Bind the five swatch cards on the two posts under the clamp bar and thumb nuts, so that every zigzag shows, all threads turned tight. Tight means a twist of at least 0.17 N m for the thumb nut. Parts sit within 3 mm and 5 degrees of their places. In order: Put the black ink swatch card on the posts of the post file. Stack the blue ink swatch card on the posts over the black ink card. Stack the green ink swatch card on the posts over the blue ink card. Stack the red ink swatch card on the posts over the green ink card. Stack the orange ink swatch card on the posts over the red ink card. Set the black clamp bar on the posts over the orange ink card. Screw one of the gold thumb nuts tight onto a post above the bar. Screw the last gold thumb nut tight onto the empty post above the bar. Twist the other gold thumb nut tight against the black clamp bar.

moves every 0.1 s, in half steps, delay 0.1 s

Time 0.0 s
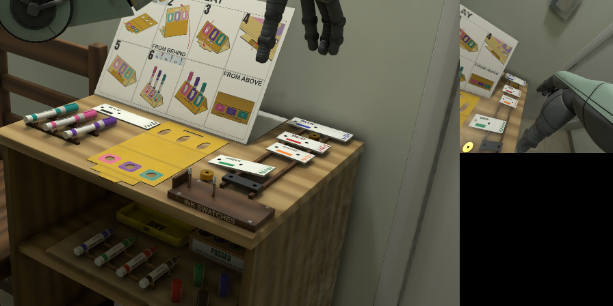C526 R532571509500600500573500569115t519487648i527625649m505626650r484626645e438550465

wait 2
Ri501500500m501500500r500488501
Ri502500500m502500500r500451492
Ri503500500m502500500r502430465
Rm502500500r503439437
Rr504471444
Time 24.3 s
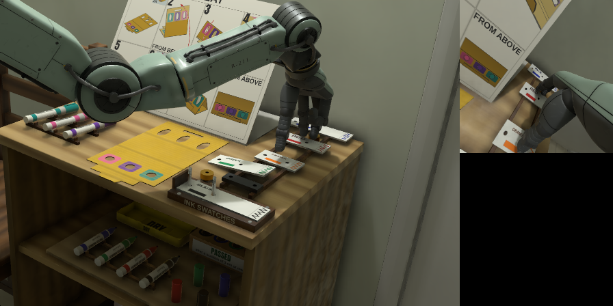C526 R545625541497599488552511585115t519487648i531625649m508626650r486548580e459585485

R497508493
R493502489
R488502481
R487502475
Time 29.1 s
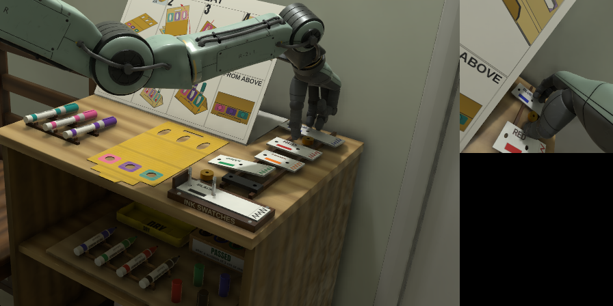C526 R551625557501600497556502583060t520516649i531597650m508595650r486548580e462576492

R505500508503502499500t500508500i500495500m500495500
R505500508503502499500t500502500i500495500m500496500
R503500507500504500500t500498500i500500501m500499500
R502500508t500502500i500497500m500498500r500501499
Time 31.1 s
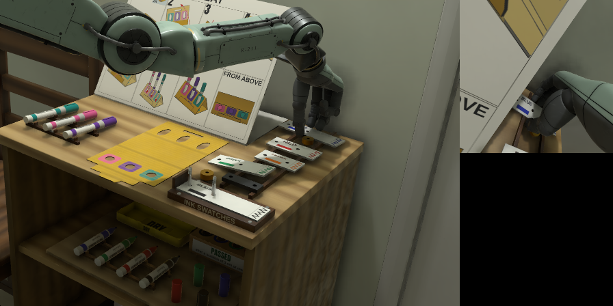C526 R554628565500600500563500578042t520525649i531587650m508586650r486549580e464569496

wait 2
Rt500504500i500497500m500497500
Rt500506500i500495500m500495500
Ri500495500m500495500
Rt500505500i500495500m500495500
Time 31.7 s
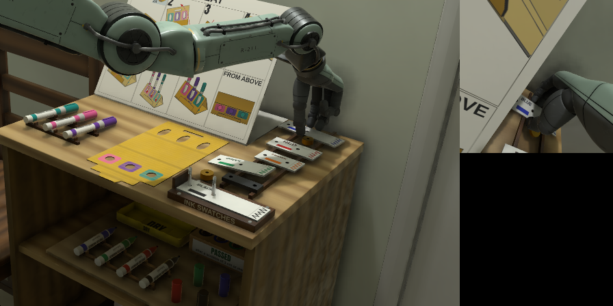C526 R554628565500600500563500578035t520529649i531583650m508583650r486549580e464569496

Rt500501500i500499500m500499500
Rt500506498i500497499m500497499r500500498
Rt500509498i500496499m500496499r500500496
Rt500509498m500495499
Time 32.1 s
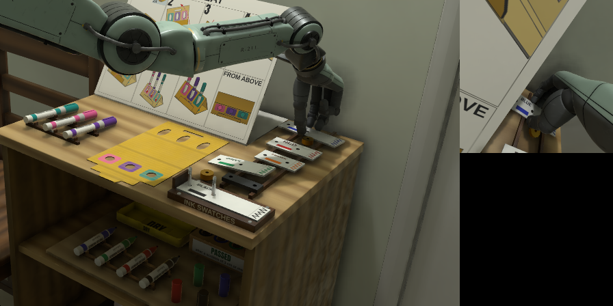C526 R554628565501600500563500578029t520533648i531580650m508581650r486549579e464569496

Rt500507499i499496500r500500496
Rt500507498m500495498r500500497
Rr500500497
Ri500498499r500501497
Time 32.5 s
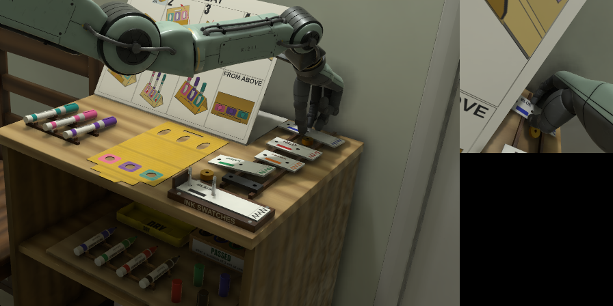C526 R554627565501600500563500578025t519535648i530577650m508581650r486549574e464569496

hold
R500500500r500501497
R500486500500500500500e500484500
R500468500r500501497e498468499
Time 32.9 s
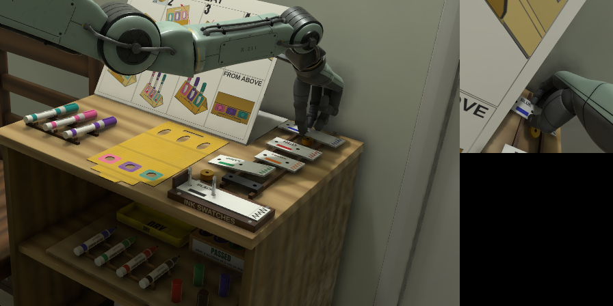C526 R554627565500600500563500578025t519535648i530577649m509581650r486550571e464569496

R500450500e500458500
R498448499e500458500
R500450500e500458500
R500458500e500458500
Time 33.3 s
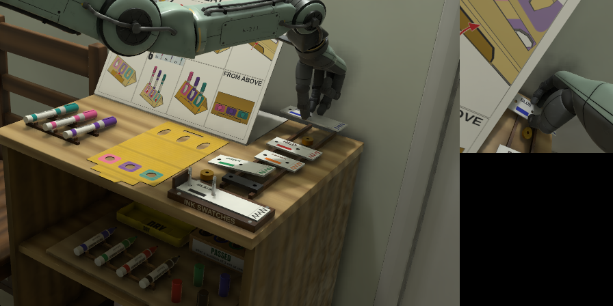C526 R554617565501600500563500578025t519535648i530577649m509581650r486551568e464561496

R500460500e500458500
R500464500e500458500
R500472500e500460500
hold
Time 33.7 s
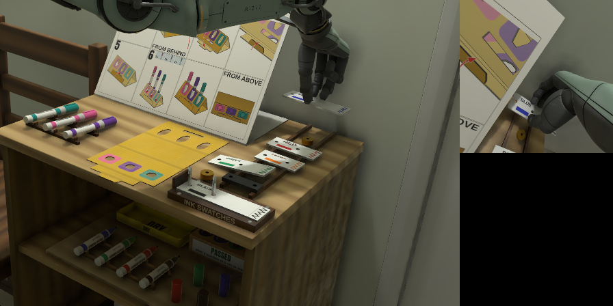C526 R554609565501600500563500578025t519535648i530577649m509581650r486551568e464552496

hold
hold
hold
hold
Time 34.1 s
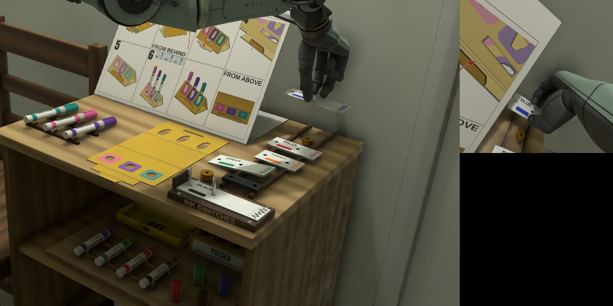C526 R554608565500600500563500578025t519535648i530577649m509581650r486551568e464550496

R493498489
R484498476
R475500461
R468500452500498500500
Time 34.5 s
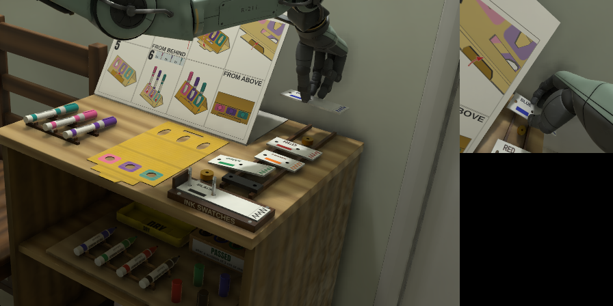C526 R552608561501600500563500578025t519535648i530577649m509581650r486551568e462555494

R461502441
R459500433499498502500
R455500425
R450500417499498502500
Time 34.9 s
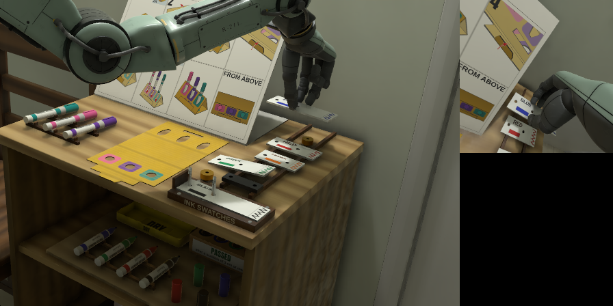C526 R544608548501600500562499579025t519535648i530577649m509581650r486551568e454570486

R445502410499496502500
R442502408
R442502408498496503500
R444500409
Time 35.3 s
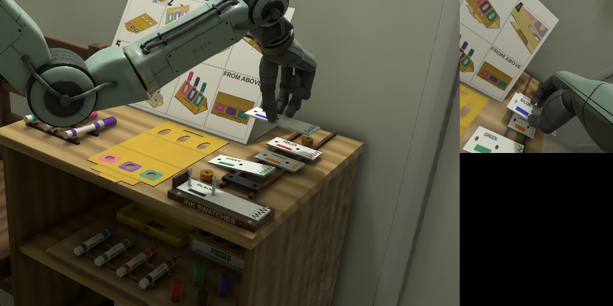C526 R531608528502600500560499580025t519535648i530577649m509581650r486551568e444584474

R445500407498498503500
R443502406498498503500
R443502406
R444502409499496502500
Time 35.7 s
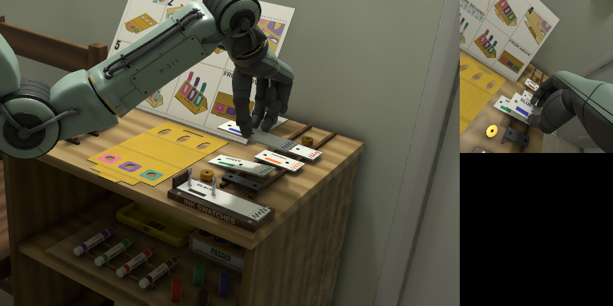C526 R519608508501600500559499581025t519535648i530577649m509581650r486551568e433593464

R446504412
R452508418498498503500
R459516433498498503500
R472526454
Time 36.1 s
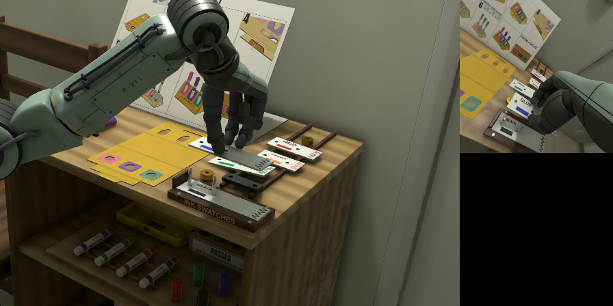C526 R507609490501600500557499582025t519535648i530577649m509581650r486551568e423599456

R484530473
R495524490
R499514497
R500506500
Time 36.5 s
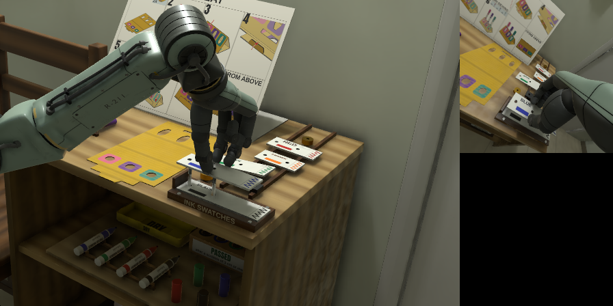C526 R504614485500600499557500582025t519535648i530577649m509581650r486551568e418601453

hold
hold
R503498499498498499500
R504498500
R504500500500498500500
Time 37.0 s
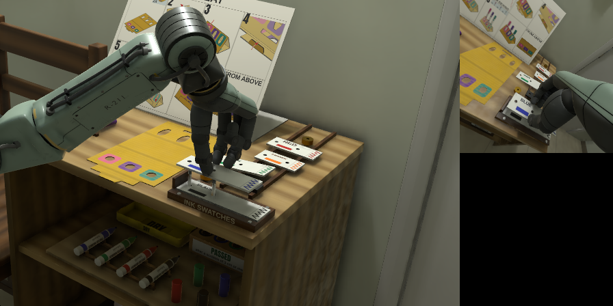C526 R504615485501600499556501583025t519535648i530577649m509581650r486551568e418601453

R502504501
hold
hold
hold
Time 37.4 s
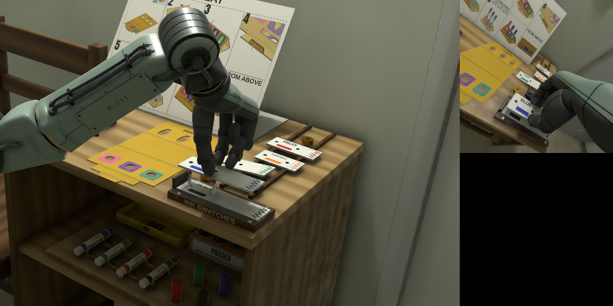C526 R505615485501600499556501583025t519535648i530577649m509581650r486551568e418601453

R498502499
R497504498
R498508499
R500510500
R500508500
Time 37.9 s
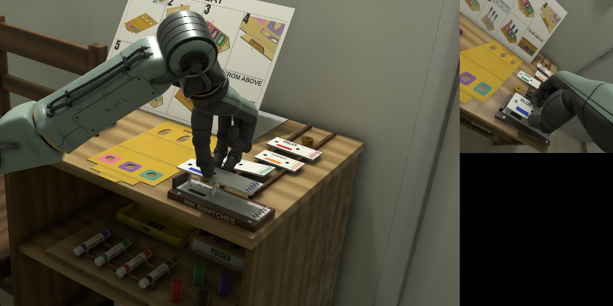C526 R505616484501600499556501583025t519535648i530577649m509581650r486551568e417601453

hold
hold
hold
R500500500500502500500
R501504498
